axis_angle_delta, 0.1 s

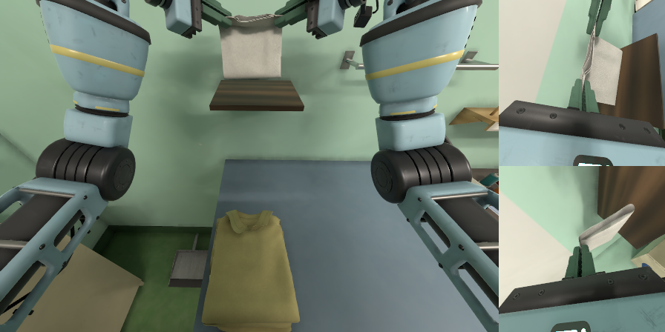R 663 -68 522, 63 69 -35, -48 0 -88, 3. L 672 54 520, 63 -68 -36, -49 1 -87, 3. Base. Head 0 43. Camera 189 0 533, 73 0 -68, 0 -100 0

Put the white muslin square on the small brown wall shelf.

right position: 1.8 -0.3 -0.2; rotation: 0.76 -0.57 -0.31 0.1; gripper: 0.5
left position: 1.7 -0.3 -0.2; rotation: -0.33 0.05 0.94 0.1; gripper: 0.1
base: 0.0 0.0 0.0
